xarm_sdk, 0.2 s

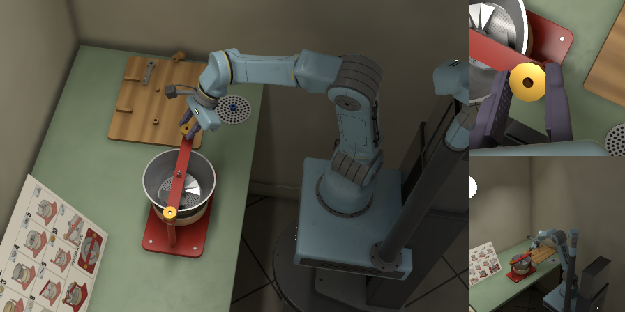R 516 35 218, 47 33 -82, 58 -81 0, 30. Base. Camera 324 932 1473, 4 -55 -84, -99 -13 4
arm.set_servo_cartesian([515.8, 35.1, 218.2, 179.7, -35.3, 35.8])
arm.set_gripper_position(354)
base.move(0.0, 0.0, 0.0)

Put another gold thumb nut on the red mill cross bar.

arm.set_servo_cartesian([513.3, 37.8, 211.2, 179.6, -35.2, 35.2])
arm.set_gripper_position(2)
base.move(-0.1, 0.1, 0.0)
